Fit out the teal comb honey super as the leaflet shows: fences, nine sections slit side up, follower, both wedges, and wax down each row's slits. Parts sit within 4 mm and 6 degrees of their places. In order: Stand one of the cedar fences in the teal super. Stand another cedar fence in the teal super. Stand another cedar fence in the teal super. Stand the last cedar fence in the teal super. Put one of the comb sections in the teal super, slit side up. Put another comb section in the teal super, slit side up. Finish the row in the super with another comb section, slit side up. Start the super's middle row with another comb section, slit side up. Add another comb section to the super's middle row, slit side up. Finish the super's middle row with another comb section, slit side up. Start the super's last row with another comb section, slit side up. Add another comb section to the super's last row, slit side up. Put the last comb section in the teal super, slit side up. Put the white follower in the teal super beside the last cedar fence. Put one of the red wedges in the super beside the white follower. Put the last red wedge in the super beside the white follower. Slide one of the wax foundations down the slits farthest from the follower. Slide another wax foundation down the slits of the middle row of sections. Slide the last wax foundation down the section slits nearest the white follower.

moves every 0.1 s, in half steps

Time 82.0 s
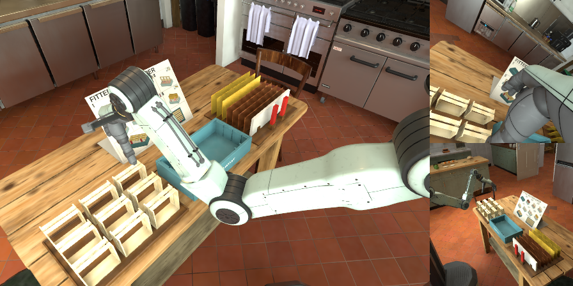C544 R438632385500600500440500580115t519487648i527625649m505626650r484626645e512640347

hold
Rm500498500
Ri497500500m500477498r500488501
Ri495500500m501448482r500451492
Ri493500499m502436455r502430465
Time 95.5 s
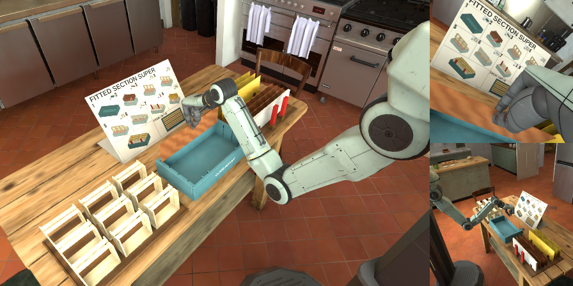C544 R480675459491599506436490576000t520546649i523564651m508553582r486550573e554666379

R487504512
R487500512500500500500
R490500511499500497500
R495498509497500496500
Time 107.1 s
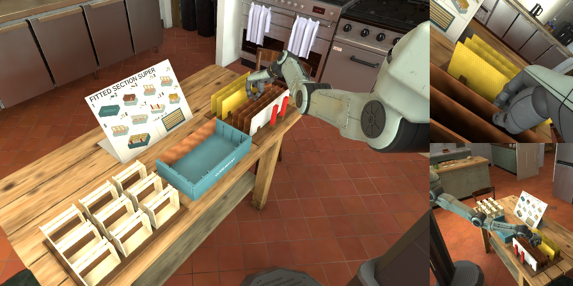C544 R551693535499600501424499565000t520547648i531565650m508566649r486548576e580625433

R500468500
R501446498r500500497
R499426497r500501497
R492412489
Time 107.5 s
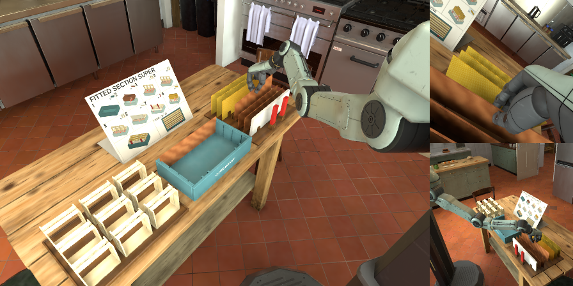C544 R551680534499600501424498565000t520546648i531564650m508566649r486549572e581627432

R484410478
R468434461m500497499r500501498
R456462446
R446482434
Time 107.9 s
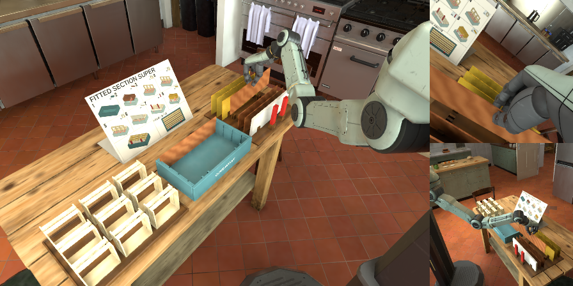C544 R543667525499600502424498565000t520546648i531564650m508565650r486550570e577634427

R440490425
R434498417499498502500
R432502416
R432502416
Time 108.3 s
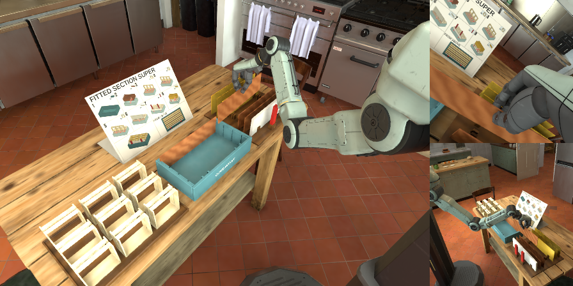C544 R529666507499600503424497565000t520546648i531564650m508565650r486550569e571647416

R432502416497500501500
R432502416499500502500
R432502416
R434502417
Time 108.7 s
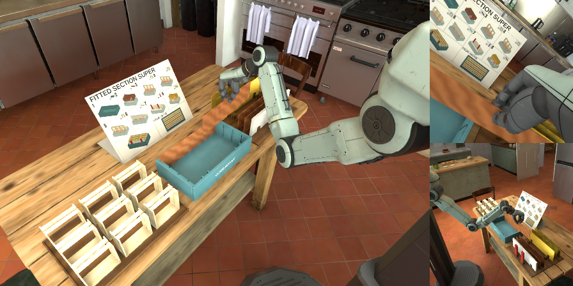C544 R515666489498600503424496565000t520546648i531564650m508565650r486550569e565656404

R434500417499500502500
R434500417
R434500417499498502500
R433500419
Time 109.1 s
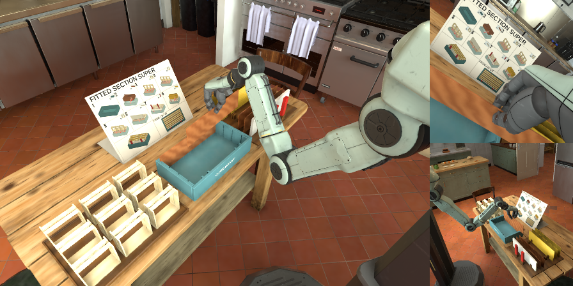C544 R500666471497600503424495565000t520546648i531564650m508565650r486550569e560661393

R435500420499500502500
R440506425
R448516434
R464526455
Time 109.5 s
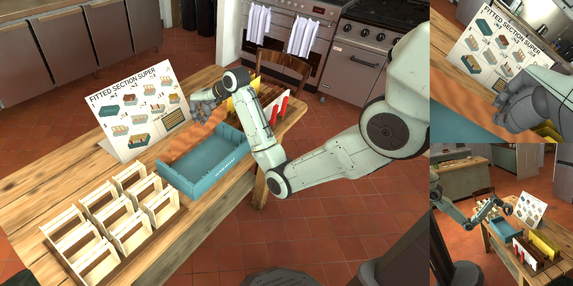C544 R489668457496600503424495565000t520546648i531564650m508565650r486550569e556665384

R485530481
R497526496
hold
hold
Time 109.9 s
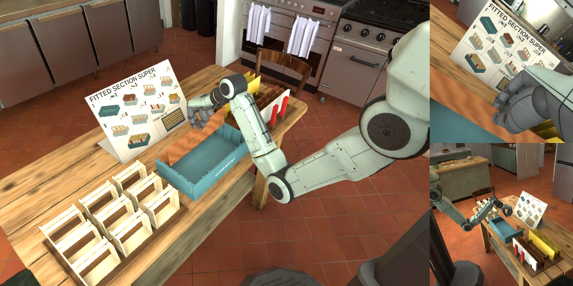C544 R487673454496600503424495565000t520546648i531564650m508565650r486550569e557667380

hold
hold
R500500500
R500502500502502501500
R501504498504504502500
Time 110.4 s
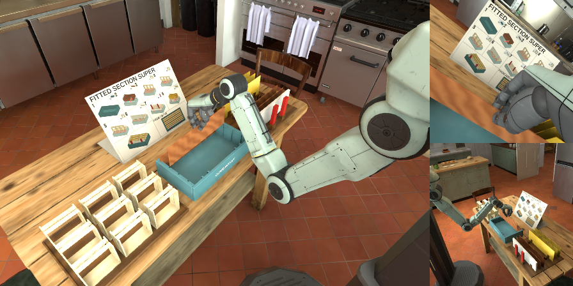C544 R487673454496600503424495565000t520546648i531564650m508565650r486550569e557667380

R501506498505504503500
R500508500505504503500
R500508500
hold
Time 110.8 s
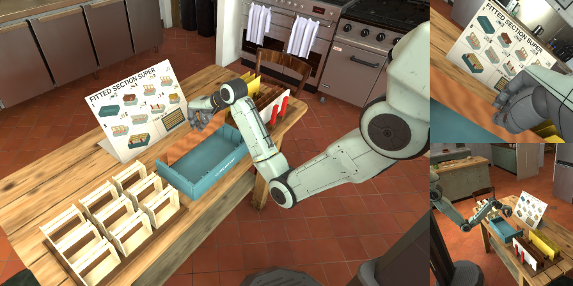C544 R487674454494600507426491567000t520546648i531564650m508565650r486550569e558668377

hold
hold
hold
R500500500502502501500
